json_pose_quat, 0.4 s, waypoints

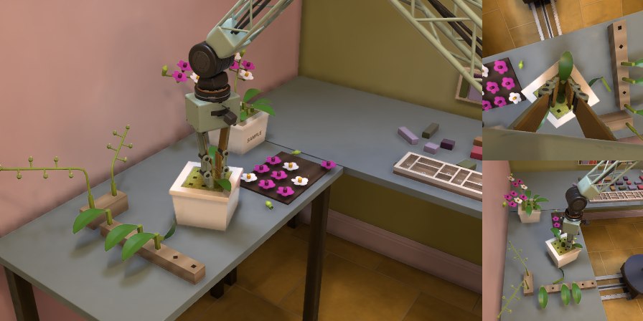R 900 50 134, 0 0 -100, 39 92 0, 20. Camera 65 1077 921, 51 -71 -49, -81 -59 1
{"arm": {"position": [0.900, 0.050, 0.134], "rotation": [0.000, 0.199, 0.980, -0.001], "gripper": 0.020}}

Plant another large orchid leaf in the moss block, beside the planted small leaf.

{"arm": {"position": [0.909, 0.058, 0.192], "rotation": [-0.028, 0.255, 0.966, 0.042], "gripper": 0.023}}
